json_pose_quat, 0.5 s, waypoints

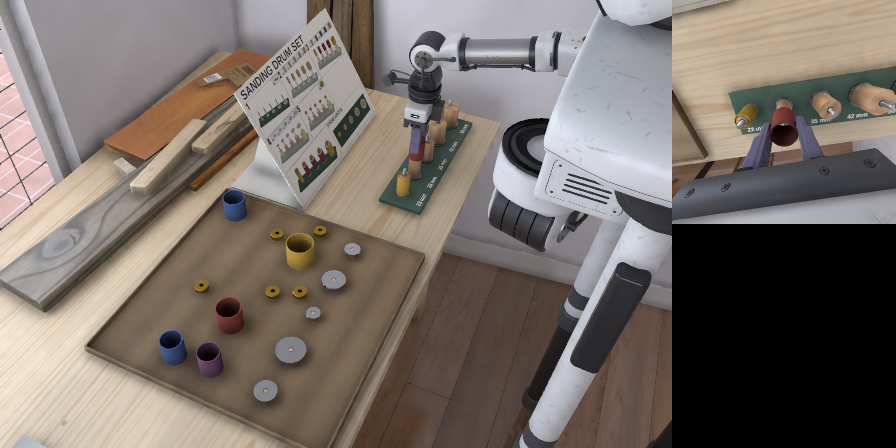R 542 -362 112, 0 0 -100, 10 -100 0, 33. Base. Camera 195 713 952, 32 -63 -70, -89 -46 1
{"arm": {"position": [0.542, -0.362, 0.112], "rotation": [0.001, -0.999, -0.049, 0.002], "gripper": 0.033}, "base": [0.000, 0.000, 0.000]}

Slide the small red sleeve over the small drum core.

{"arm": {"position": [0.542, -0.362, 0.070], "gripper": 0.031}}
